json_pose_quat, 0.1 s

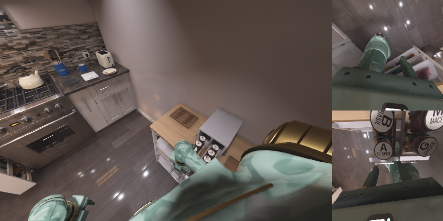R 223 -218 998, -1 -1 -100, -90 -44 1, 51. L 272 235 1017, 0 0 -100, 82 -57 1, 71. Base. Head -31 45. Camera 83 -43 1660, 61 -37 -70, -52 -85 0
{"right": {"position": [0.223, -0.218, 0.998], "rotation": [0.005, 0.849, -0.529, -0.003], "gripper": 0.051}, "left": {"position": [0.272, 0.235, 1.017], "rotation": [0.003, 0.886, 0.463, 0.001], "gripper": 0.071}, "base": [0.000, 0.000, 0.000], "head": [-0.549, 0.782]}

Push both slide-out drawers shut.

{"right": {"position": [0.199, -0.178, 0.986], "rotation": [0.005, 0.832, -0.554, -0.003], "gripper": 0.090}, "left": {"position": [0.271, 0.235, 1.017]}, "head": [-0.546, 0.781]}
